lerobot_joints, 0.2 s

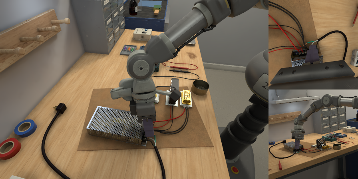R joints 23 76 7 50 17 60 4, 664 -142 938, 7 37 -93, 55 76 34, 0. Torso joints 267. Camera 835 38 1360, -39 -61 -69, -84 55 -1
{"j1.pos": 22.7, "j2.pos": 75.6, "j3.pos": 6.8, "j4.pos": 49.8, "j5.pos": 17.4, "j6.pos": 59.8, "j7.pos": 3.9, "grip.pos": 0, "t1.pos": 266.7}

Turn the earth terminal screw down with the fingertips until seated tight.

{"j1.pos": 21.9, "j2.pos": 70.9, "j3.pos": 4.7, "j4.pos": 60.8, "j5.pos": 23.1, "j6.pos": 47.4, "j7.pos": 17.5, "grip.pos": 0, "t1.pos": 266.5}
